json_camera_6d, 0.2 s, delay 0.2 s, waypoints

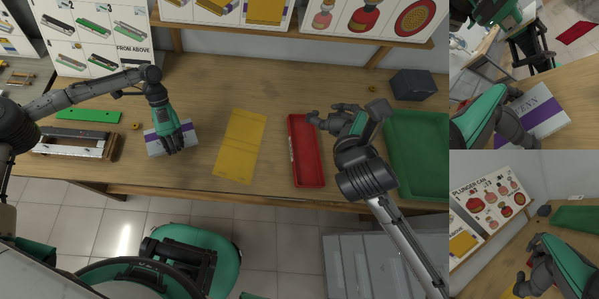R 226 -95 484, -41 -49 77, 91 -31 29, 27, tips 16 18 107, 17 76 108, 6 43 75, -9 40 66, -22 39 59. L -197 -40 713, -5 37 93, -32 -88 34, 96, tips 15 11 123, 21 -101 125, 4 -98 125, -12 -98 121, -27 -97 106. Base. Camera 714, 4 -39 -92
{"right": {"position": [0.226, -0.095, 0.484], "rotation": [-0.096, -0.813, -0.574, 0.907, -0.309, 0.287], "gripper": 0.027, "thumb": [0.016, 0.018, 0.107], "index": [0.017, 0.076, 0.108], "middle": [0.006, 0.043, 0.075], "ring": [-0.009, 0.040, 0.066], "little": [-0.022, 0.039, 0.059]}, "left": {"position": [-0.197, -0.040, 0.713], "rotation": [-0.945, 0.281, -0.165, -0.322, -0.884, 0.340], "gripper": 0.096, "thumb": [0.015, 0.011, 0.123], "index": [0.021, -0.101, 0.125], "middle": [0.004, -0.098, 0.125], "ring": [-0.012, -0.098, 0.121], "little": [-0.027, -0.097, 0.106]}, "base": [0.000, 0.000, 0.000]}

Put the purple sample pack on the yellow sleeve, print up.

{"right": {"position": [0.201, -0.113, 0.539], "rotation": [-0.305, -0.826, -0.474, 0.850, -0.461, 0.256], "gripper": 0.026, "thumb": [0.017, 0.018, 0.106], "index": [0.016, 0.076, 0.108], "middle": [0.006, 0.043, 0.075], "ring": [-0.010, 0.040, 0.067], "little": [-0.021, 0.039, 0.060]}, "left": {"position": [-0.169, -0.036, 0.699], "rotation": [-0.702, 0.647, -0.299, -0.711, -0.664, 0.233], "gripper": 0.081, "thumb": [0.015, -0.017, 0.126], "index": [0.021, -0.092, 0.128], "middle": [0.004, -0.092, 0.125], "ring": [-0.012, -0.094, 0.122], "little": [-0.027, -0.097, 0.106]}, "base": [0.000, 0.000, -0.001]}
